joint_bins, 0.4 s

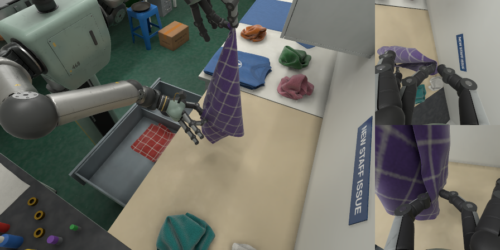R joints 105 19 -120 115 -27 -59 -128, 631 46 987, 86 33 -39, 37 -93 1, 5, tips 0 -12 145, 23 101 131, 0 10 146, -23 100 132. L joints 153 -5 -134 67 -70 33 -40, 674 81 1345, 63 22 -74, 77 -26 58, 0, tips 0 8 146, 23 -81 144, 0 -8 148, -23 -78 145. Torso joints 692. Base. Camera 835 -377 1592, -32 49 -81, 86 50 -4

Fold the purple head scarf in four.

128 128 128 128 128 128 128 9 128 128 128 128 128 128 128 128 128 128 128 128 128 128 128 128 128 128 128 0 128 128 128 128 128 128 128 128 128 128 128 128 128 128 128 128
